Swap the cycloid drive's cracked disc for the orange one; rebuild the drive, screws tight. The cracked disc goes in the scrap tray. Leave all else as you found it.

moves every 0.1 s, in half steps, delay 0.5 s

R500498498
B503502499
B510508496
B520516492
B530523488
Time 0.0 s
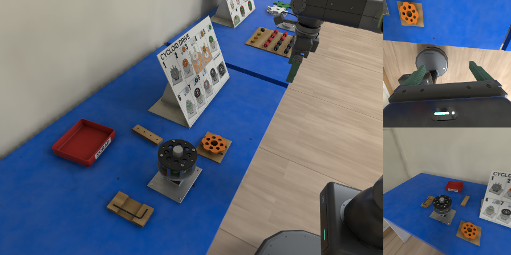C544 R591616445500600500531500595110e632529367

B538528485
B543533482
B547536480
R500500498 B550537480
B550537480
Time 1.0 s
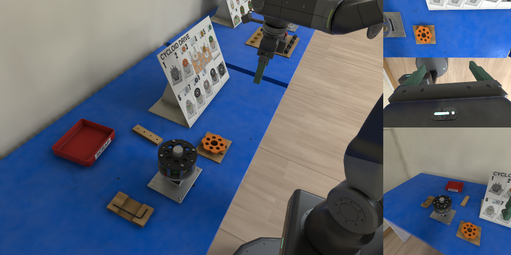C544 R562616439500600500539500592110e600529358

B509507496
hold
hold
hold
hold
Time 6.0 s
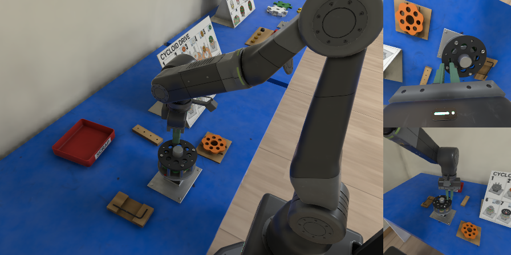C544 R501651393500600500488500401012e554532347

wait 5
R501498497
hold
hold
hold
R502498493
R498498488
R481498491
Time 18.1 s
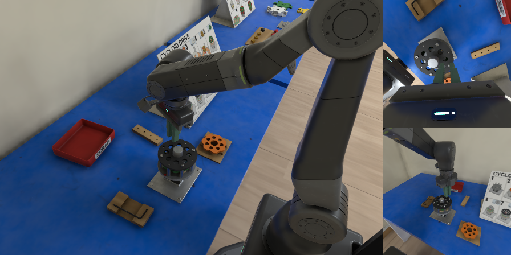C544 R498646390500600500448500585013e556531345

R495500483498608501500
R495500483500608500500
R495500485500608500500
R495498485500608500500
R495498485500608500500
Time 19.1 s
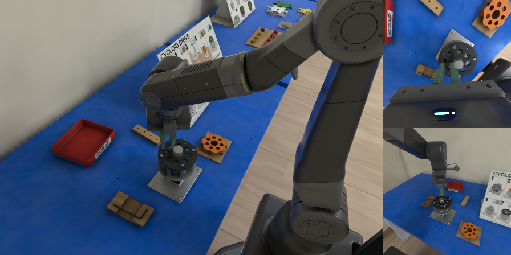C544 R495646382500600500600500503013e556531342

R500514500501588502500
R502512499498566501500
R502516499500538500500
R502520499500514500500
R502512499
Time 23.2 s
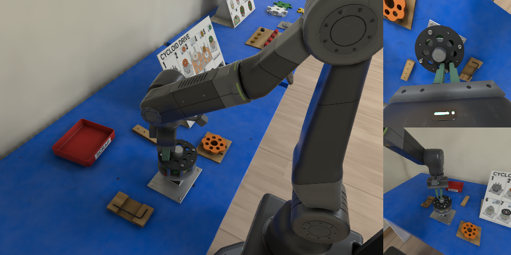C544 R494652378500600500503500400013e553532342

R537498493
R513498481
R480500483
R460500492
R463500503
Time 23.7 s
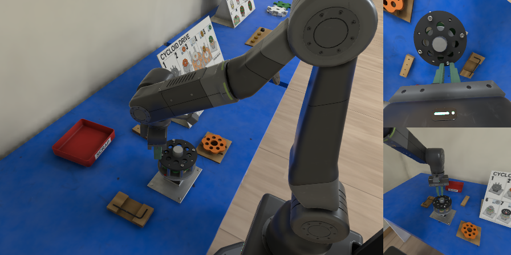C544 R489652379500600500503500400013e550533343

R488500514
R519500513
R537498505
R535498499
R515498493
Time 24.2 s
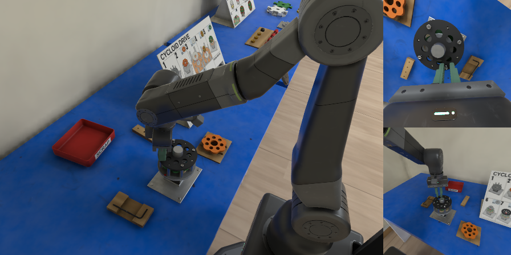C544 R490652378500600501503501400013e550532342

hold
hold
hold
hold
hold
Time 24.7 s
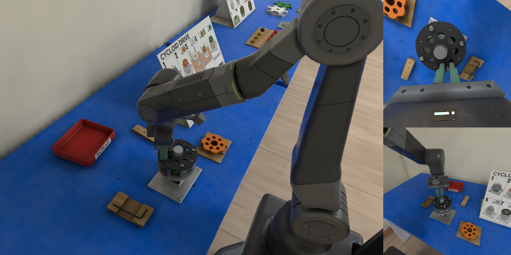C544 R493652379500600500503500400012e552532343

R493498498
R487496498500500500489
R489496499
hold
hold
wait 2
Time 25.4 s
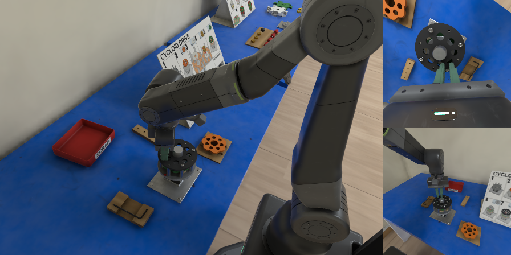C544 R493652378500600500503500400011e552532342

R501498497500496500500
R501498497500478500500
R501498497500456500500
R501498497500428500500
R501498497500404500500
R501498497498394501500
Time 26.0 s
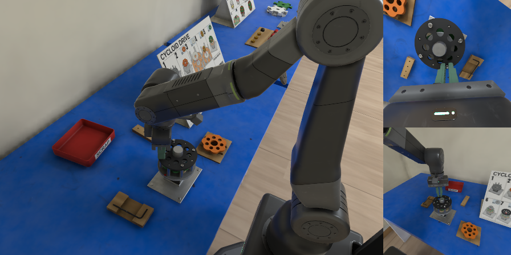C544 R491652378500600500503500400007e551532342

R501498497498392501500
R501498497500394500500
R501498497500394500500
R501498497500392500500
R501498497500394500500
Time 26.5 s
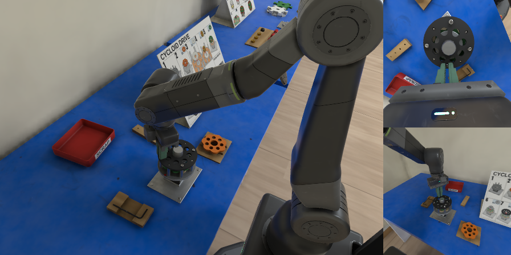C544 R491652378500600501554501416007e551532342

R501498497500394500500
R501498497499392498500
R501498497499392498500
R501498497500394500500
R501498497500394500500
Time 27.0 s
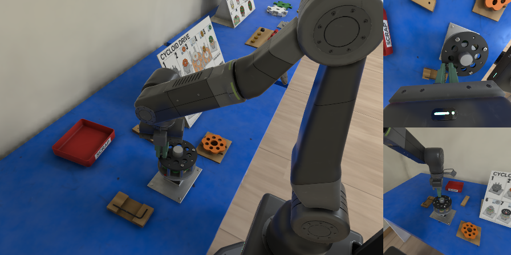C544 R491652378500600500600500502007e551532342

R501498497500394500500
R501500497500394500500
R501498497500392500500
R501498497500392500500
R501498497500394500500
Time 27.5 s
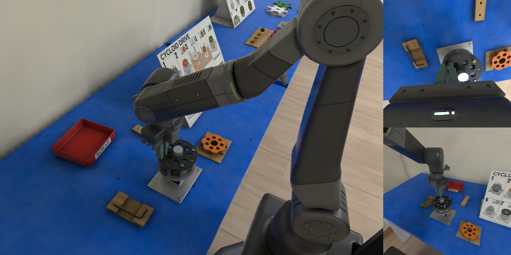C544 R491651378500600500550500586007e551532342

R501498497500394500500
R501498497500394500500
R501498497500392500500
R502498499500392500500
R502498499499394498500
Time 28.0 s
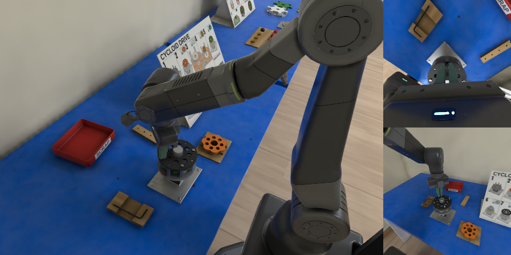C544 R491651378500600501452499588007e551532342

R502498499500398500500
R502498499500418500500
R502498499500442500500
R501500497500470500500
hold
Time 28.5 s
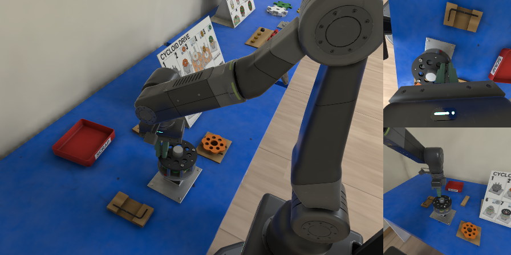C544 R491651378500600500400500505007e552532342

hold
R502502499498500501500
R502504499498500501510
R502502499500500500506
hold
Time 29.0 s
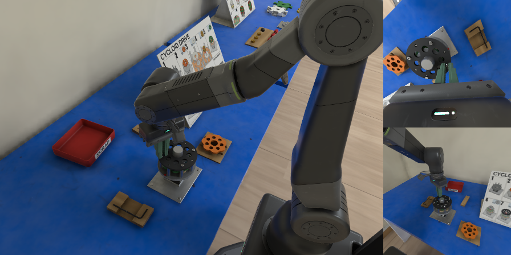C544 R491651378500600501418500442007e552532342

hold
hold
hold
hold
R502490499500504500500
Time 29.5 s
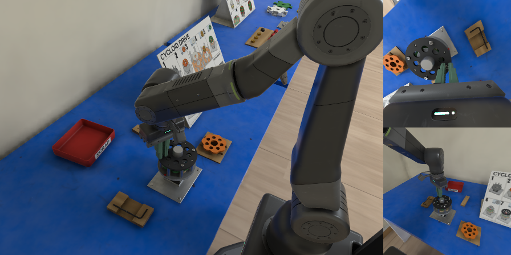C544 R491652378500600500419500442007e551532342

R502482499500512500500
R500482500500536500500
R500486500500564500500
R502484499500588500500
R504482499500604500500
R509488495500610500500
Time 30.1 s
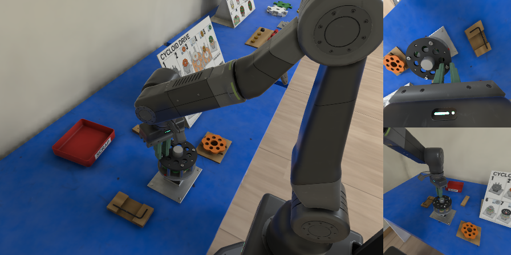C544 R491651378500600500418500443013e552532342

R515494493500610500500
R518498492500610500500
R518498492500610500500
R518498490500610500500
R520500490500612500500
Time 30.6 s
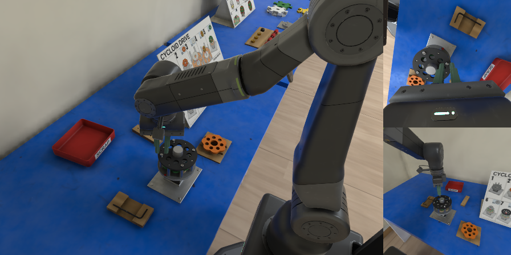C544 R491646378500600500400500505013e555531341

R518500492500612500500
R518500492500610500500
R520500492500610500500
R518498490500610500500
R518498490500610500500
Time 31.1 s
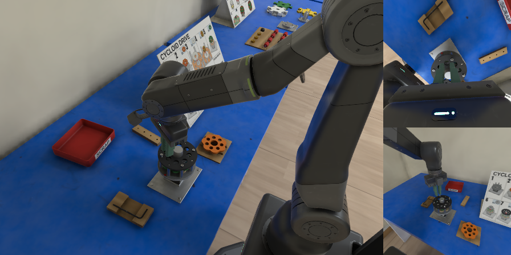C544 R496646376500600500456500590013e559530340

R518500492501612502500
R518500492501612502500
R520500492498610501500
R518498492498610501500
R518498492500610500500
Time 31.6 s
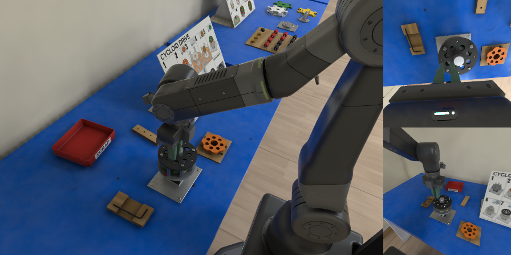C544 R501646374500600500557500582013e563529338

R518502490500610500500
R514504491500610500500
R507510496500610500500
R502516499500608500500
R501516502500592500500
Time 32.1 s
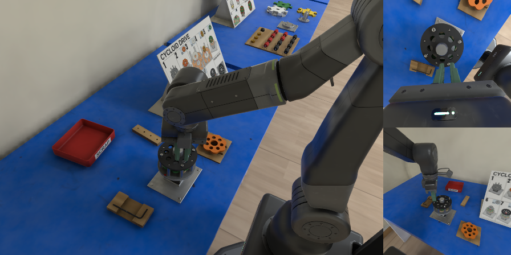C544 R506646372500600500599500490013e568528337

R501514502500570500500
R502516499500540500500
R502518499500516500500
R502512499
hold
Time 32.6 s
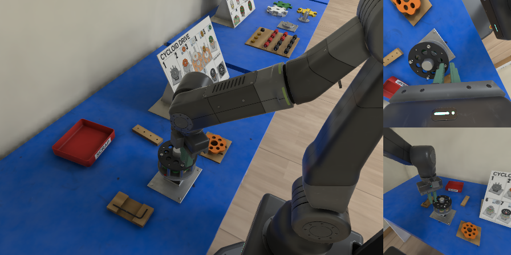C544 R508648370500600500541500409013e569528336

hold
R500500500
hold
hold
hold
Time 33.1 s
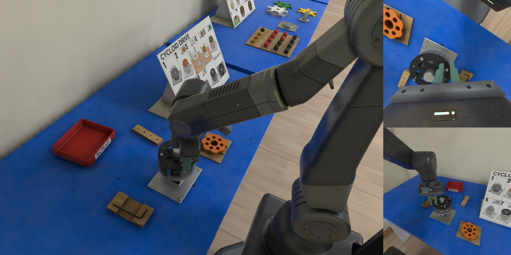C544 R509652370500600500507500400013e565528337

R502500493
R498500488
R480498489501500502497
R463498490500500500497
R469500501
R487500512
R521500514
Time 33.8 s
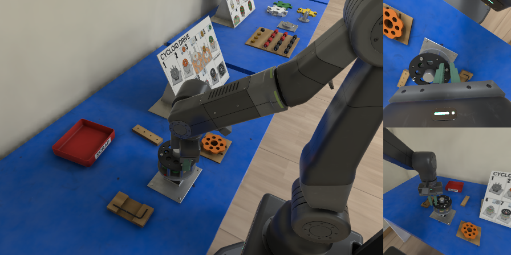C544 R509652370500600500507500400014e565528337

R542498508499500503500
R537500493
R513500481
R480500483
R459498490
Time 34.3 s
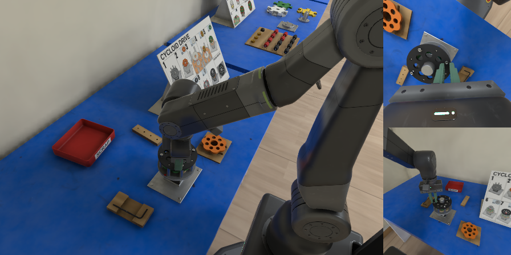C544 R503652371501600501507501400012e561529338

R463500501
R488500514
R519500515
R542498506
R537498493
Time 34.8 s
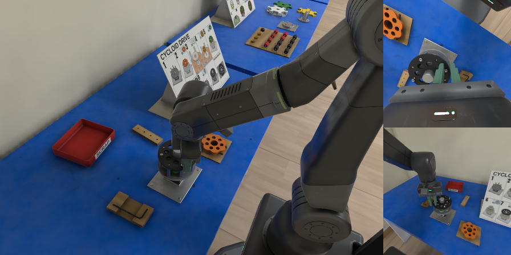C544 R508652370500600501506501400014e565528337

R513498481
R478500484
R458500492
R455500504
R485500513
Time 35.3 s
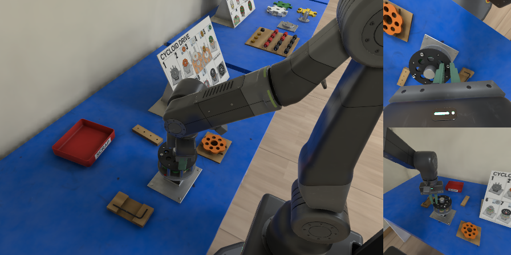C544 R507652371500600500507500400013e564529338

R521500514
R542500506
R536500493
R513498481
R480498483
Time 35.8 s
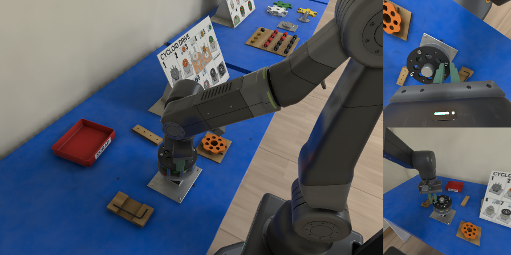C544 R504652370500600501507501400012e562529338

R458500492
R459500502
R485500513
R519498515
R542498506
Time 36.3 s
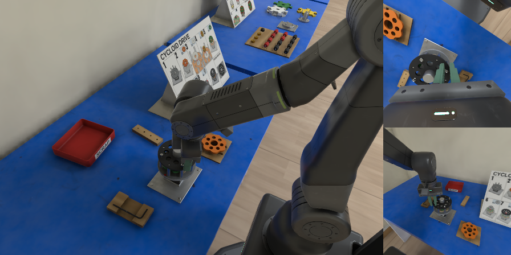C544 R509652370500600500507500400014e566528337

R537500493
R513500481
R480500483
R458498492
R455498504
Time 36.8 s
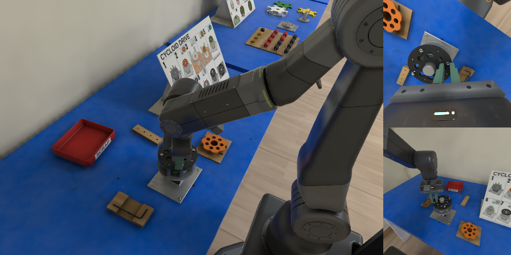C544 R504652371500600500507500400014e562529338

R483500514
R519500513
R538500507
R532500501
R515498493
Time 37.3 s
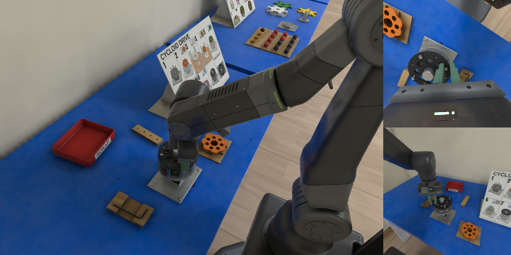C544 R506652370500600501506501400014e563529337

R504498492
hold
hold
hold
hold
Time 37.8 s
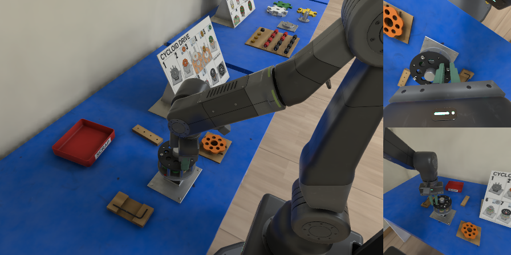C544 R508652371499600500507500400012e565528338

R491498499
R485496498500500500488
R489498499
hold
hold
hold
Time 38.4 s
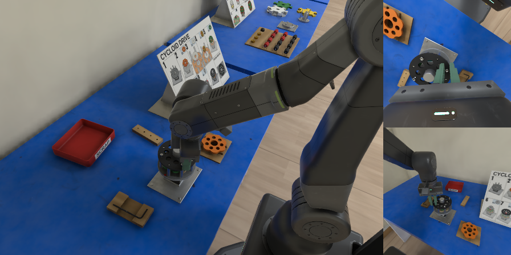C544 R508652370500600500507500400012e565528337

hold
R499498498500496500500
R499498498500478500500
R499498498500456500500
R499498498498428501500
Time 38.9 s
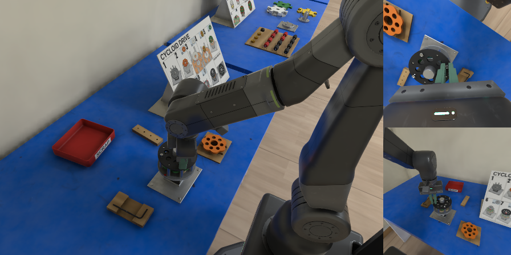C544 R506652370500600500507500400007e564529337

R501498497498404501500
R501498497500394500500
R501498496500392500500
R501498496500392500500
R501498496498392501500
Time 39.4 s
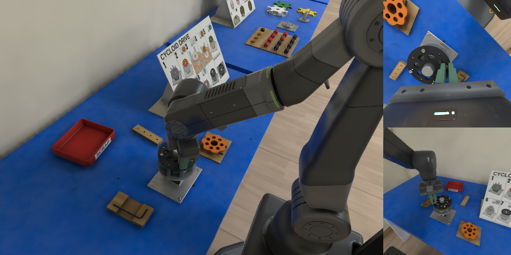C544 R506652370500600501531501405007e564529337

R501498496497392499500
R501498496499392498500
R501496496500392500500
R501496496500392500500
R501496496500392500500
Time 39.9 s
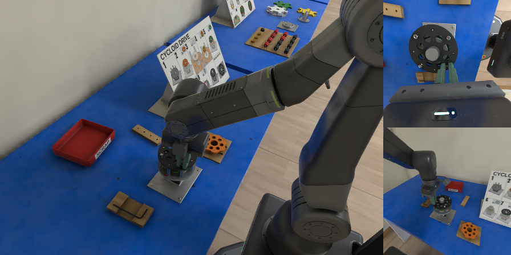C544 R506652371500600501597501475007e564529337

R501496497497392499500
R503496497497394499500
R501498497500394500500
R501498497500392500500
R501498497500392500500
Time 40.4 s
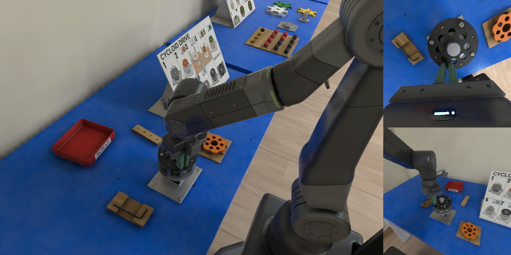C544 R506652371500600501572500570007e564529337

R501498497500394500500
R501500497500394500500
R502500499500394500500
R502498499500394500500
R502498499500394500500
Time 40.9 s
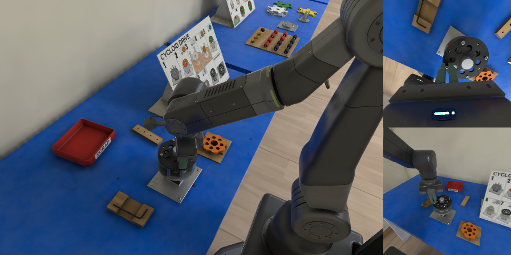C544 R506651370500600500477500597007e564529337

R502498499500394500500
R502500499500394500500
R500500500500396500500
R500498500500416500500
R500498500500442500500
